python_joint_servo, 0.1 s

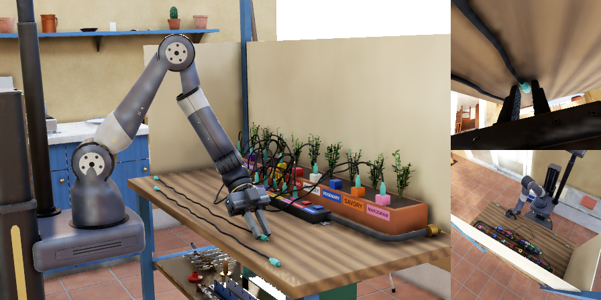R joints 21 45 107 -82 41 -41, 412 -290 17, 3 -71 -71, 100 4 0, 20. Torso joints 492. Base. Camera -290 -1504 505, 44 88 -19, 89 -45 -4
arm.servo_j([0.367, 0.783, 1.864, -1.439, 0.711, -0.723])
arm.gripper.move(0.020)
torso.move(0.492)
base.move(0.000, 0.000, 0.000)

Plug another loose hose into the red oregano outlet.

arm.servo_j([0.375, 0.795, 1.859, -1.456, 0.707, -0.712])
